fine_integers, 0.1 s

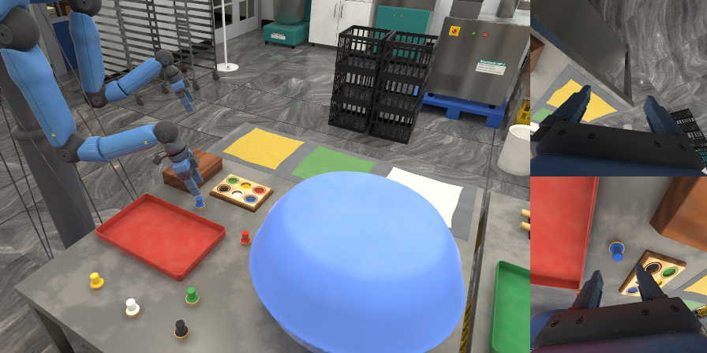R 506 -210 98, 33 1 -94, -2 100 0, 58. L 391 323 163, 36 6 -93, -16 99 0, 94. Base. Camera 749 -1204 846, -1 82 -58, 100 1 1
50572,-20959,9848,-314,28054,93,5800,39066,32268,16337,-2239,27566,370,9400,0,0,0

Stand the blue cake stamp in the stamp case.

50968,-20641,9816,-281,27951,2,5800,38675,33090,16406,-2407,27472,461,9400,-1,2,0
